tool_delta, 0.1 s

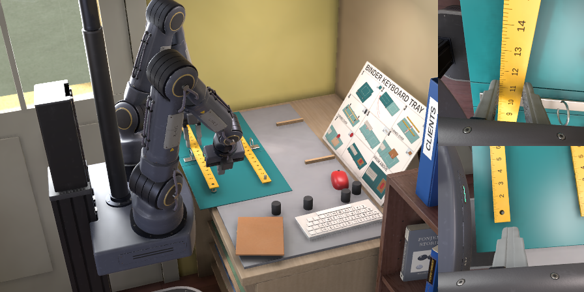R -51 991 1534, -13 88 46, 96 1 26, 0. L -149 1062 1825, 6 97 -23, 96 0 27, 29. Base. Camera 1111, -3 51 86, 100 6 0

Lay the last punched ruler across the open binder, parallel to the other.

R500500500 L502500510500500500494 B500500500
